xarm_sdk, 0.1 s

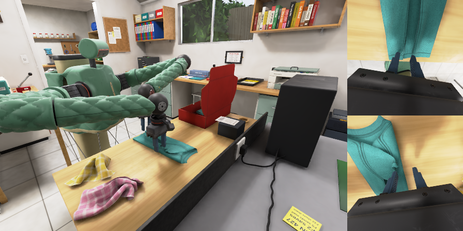R 700 -297 51, 0 -1 -100, -25 -97 1, 40. L 535 -149 48, -4 -11 -99, -47 -87 11, 28. Base. Camera 1003 -838 468, -36 85 -39, 92 38 -2
right.set_servo_cartesian([700.4, -296.6, 51.2, 179.5, 0.1, -14.4])
right.set_gripper_position(306)
left.set_servo_cartesian([535.1, -149.0, 47.5, 173.5, -0.8, -28.2])
left.set_gripper_position(218)
base.move(0.0, 0.0, 0.0)

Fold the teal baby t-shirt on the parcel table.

right.set_servo_cartesian([698.4, -296.7, 57.6, 180.1, 0.1, -13.4])
left.set_servo_cartesian([535.2, -148.6, 54.2, 174.0, -0.8, -29.3])
